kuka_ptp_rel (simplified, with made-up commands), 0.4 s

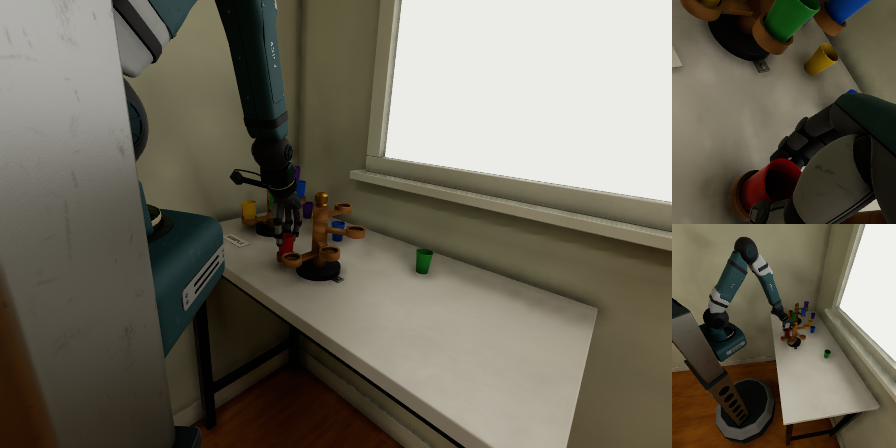R joints 19 32 129 -12 0, 489 -128 72, -12 4 -99, 94 -32 -12, 34, tips 15 21 124, 21 69 125, 4 70 125. Torso joints 667. Base. Camera -238 -230 367, 94 -3 -33, -1 -100 6

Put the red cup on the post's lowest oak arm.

PTP_REL {A1 0.00, A2 -0.23, A3 0.06, A4 0.16, A5 0.00}
GRIP(58.6)
SET_thumb({thumb_x -0.1, thumb_y -19.0, thumb_z 0.1})
SET_index({index_x 0.3, index_y 19.6, index_z 0.1})
SET_middle({middle_x -0.2, middle_y 17.5, middle_z 0.1})
